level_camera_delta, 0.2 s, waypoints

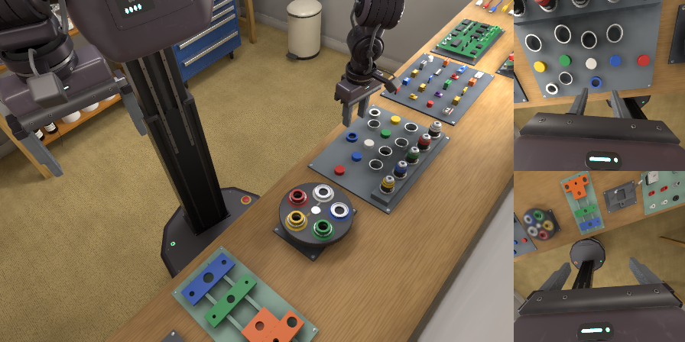R -249 323 338, 0 100 0, -83 0 -55, 110. L 189 637 700, 0 100 0, -82 0 -57, 42. Base. Camera 1581, -8 76 64, 99 10 0

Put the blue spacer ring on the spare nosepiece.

R500500500500500500500 L504516509500500500500 B500500500
